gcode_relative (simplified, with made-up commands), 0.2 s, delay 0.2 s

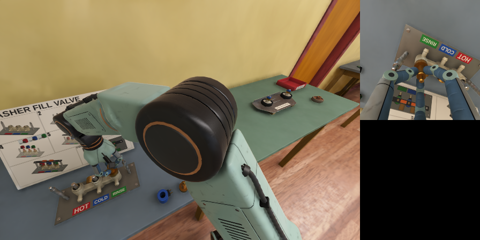R 394 355 1028, 0 0 -100, -1 100 0, 14, tips 0 -13 145, 15 8 146, -14 9 146. Base. Camera 52 181 1516, 70 -25 -67, -33 -94 0

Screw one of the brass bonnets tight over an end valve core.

G91 G1 X-0.8 Y0.2 Z0.7 A-0.1 B0.0 C-23.2 S0.0
M100 (index) -1.1 0.9 -0.4
